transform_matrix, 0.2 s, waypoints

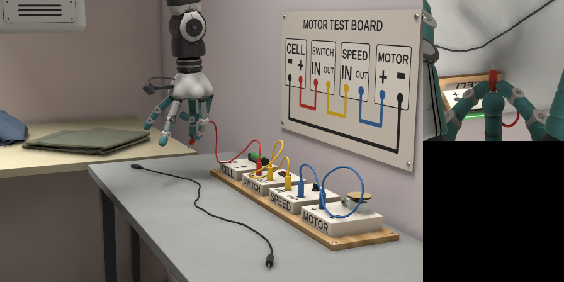R 447 129 108, 5 4 -100, 85 52 6, 77, tips 0 -107 138, 111 -36 129, 7 9 143, 12 -17 93, -13 -2 145. Base. Camera -40 -1259 383, 35 92 -20, 93 -36 -1
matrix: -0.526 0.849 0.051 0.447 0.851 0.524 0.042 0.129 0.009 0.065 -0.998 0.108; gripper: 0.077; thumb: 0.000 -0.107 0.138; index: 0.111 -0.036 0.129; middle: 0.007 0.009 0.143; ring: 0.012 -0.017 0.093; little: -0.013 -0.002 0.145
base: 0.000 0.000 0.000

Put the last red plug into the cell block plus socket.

matrix: -0.553 0.819 0.153 0.454 0.831 0.556 0.029 0.122 -0.061 0.143 -0.988 0.108; gripper: 0.063; index: 0.112 -0.036 0.129; middle: -0.001 0.003 0.138; ring: 0.012 -0.017 0.092; little: -0.005 0.002 0.140
base: 0.000 -0.001 0.000
